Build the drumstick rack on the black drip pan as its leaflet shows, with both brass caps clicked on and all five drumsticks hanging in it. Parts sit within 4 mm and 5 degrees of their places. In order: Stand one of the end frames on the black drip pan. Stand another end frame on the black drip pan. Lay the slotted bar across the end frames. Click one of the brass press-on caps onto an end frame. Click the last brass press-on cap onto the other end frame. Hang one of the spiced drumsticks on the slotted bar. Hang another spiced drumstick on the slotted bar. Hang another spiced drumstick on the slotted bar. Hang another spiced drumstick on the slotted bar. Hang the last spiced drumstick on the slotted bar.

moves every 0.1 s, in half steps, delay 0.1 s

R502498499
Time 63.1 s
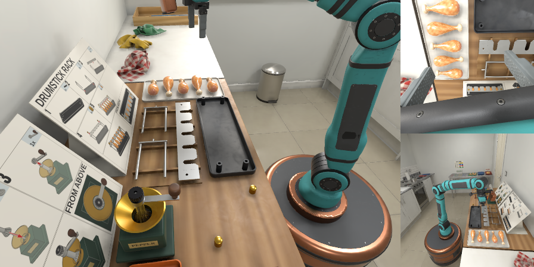C541 R499564465500600500533500406110

R498506493498494501500
R487518486493486504500
R476532480487478509500
R467544475483470512500
R462552470480466514500
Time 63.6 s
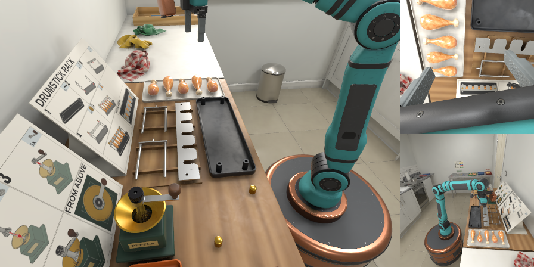C541 R495569462497600494544496410110

R458556469480462514500
R459554467480462514500
R459554467480462514500
R461554468478464513500
R461554468478464513500
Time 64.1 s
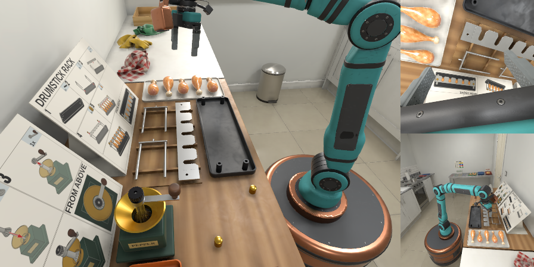C541 R487581456492597478566489426110

R460554470478462515500
R461552468478462515500
R463554468478462513500
R463554468480464514500
R462554470480464514500
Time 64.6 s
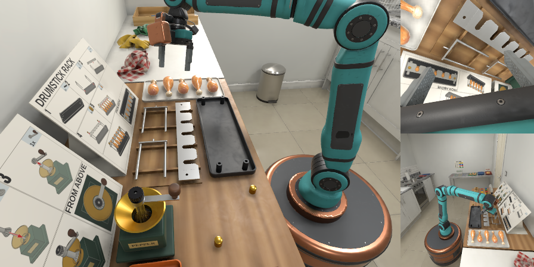C541 R477594448491591458587486452110

R462554470480464514500
R463552468478462513500
R463554468478462513500
R464552469478462513500
R464552471478462513500
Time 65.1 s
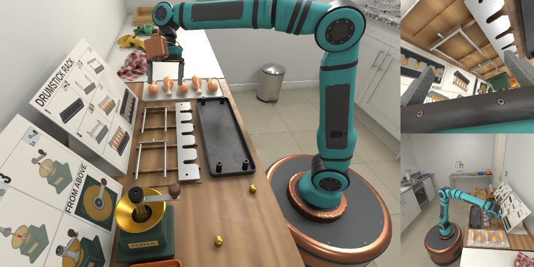C541 R468607442497582443598491481110

R466550471480464514500
R466550471480464514500
R471544474483470510500
R478534480485476509500
R487520486490486506500
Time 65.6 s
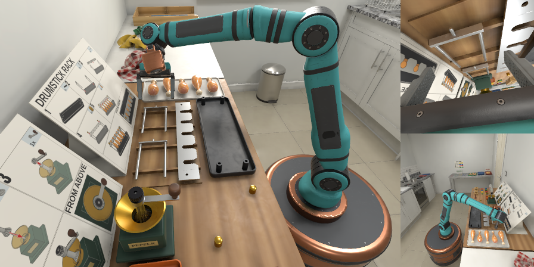C541 R460618436506573432600499507110

R496508493495492503500
hold
hold
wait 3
R504494499
hold
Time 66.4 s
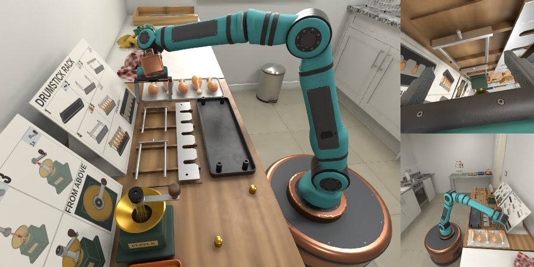C541 R460619435507572431599500511110

hold
hold
R503498497
R504510484
R505526470
R506540460
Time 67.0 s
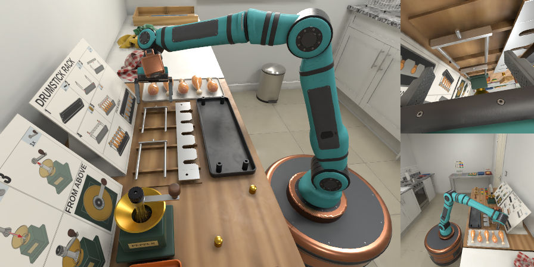C541 R460621433507572431599500511110

R506544458
R505538464
R505530470
R504518483
hold
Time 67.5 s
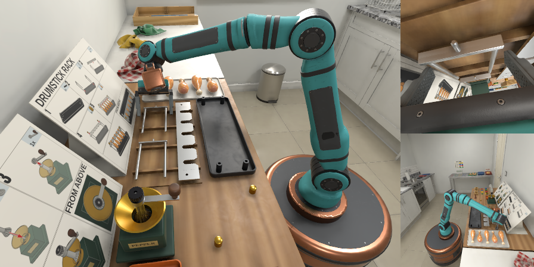C541 R461629426507572431599500511110

hold
R502496499500500500460
R502496499500500500460
R502496499500500500460
R502498499500500500460
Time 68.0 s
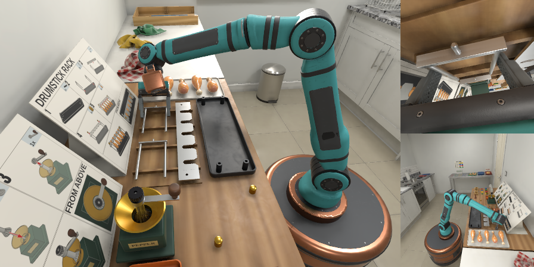C541 R461629426507572431599500511087

R502498499500500500490
R502498499500500500490
R502498499500500500490
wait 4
R506470501504500501500
R514444503508500502500
R538428511520500503500
R564434518532500504500
R580446526542500504500
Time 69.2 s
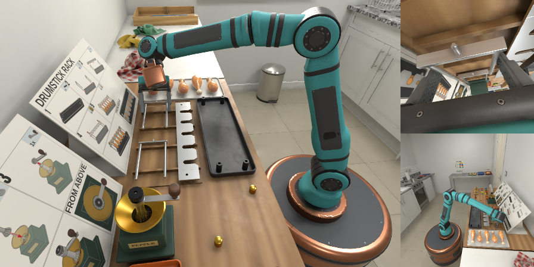C541 R464621427507576436599500511087

R584452527546500505500
R584456529546500505500
R584456529546500505500
R581456530546498505500
R579456530547498503500
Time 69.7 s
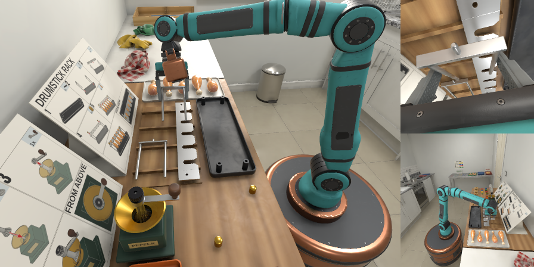C541 R482612433503594465599501511087

R573458528547500503500
R571460528546500505500
R565464528546500505500
R561466527546500505500
R555468528546500505500
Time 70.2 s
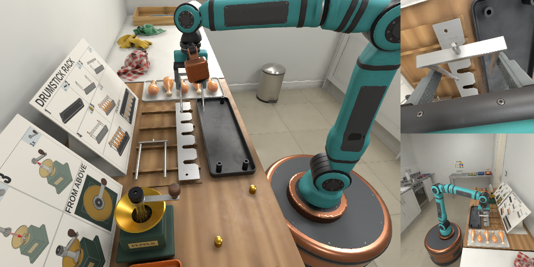C541 R497604440500600499599501511087

R552470525546500505500
R548472524546500505500
R544474523547500503500
R537476524547500503500
R536478523546500505500
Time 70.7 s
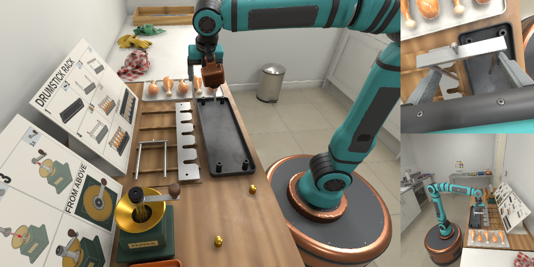C541 R508598446496594533599500511087

R532478522546500505500
R534478523546500505500
R530476520544498505500
R528482519542498504500
R523498514532500504500
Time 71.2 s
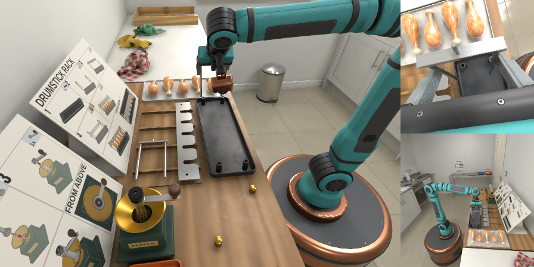C541 R514594451493580560599500512087

R514516510520500503500
R507518504
R504510501
hold
hold
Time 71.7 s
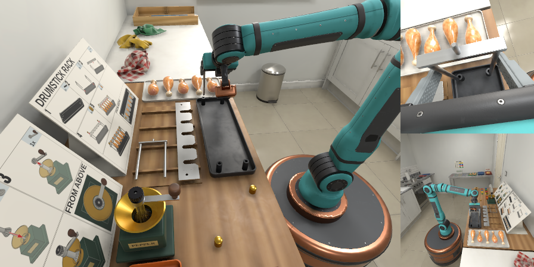C541 R516596453491569571599500512087

R502508507
R501516515
R501522515
R500518508
R501514502
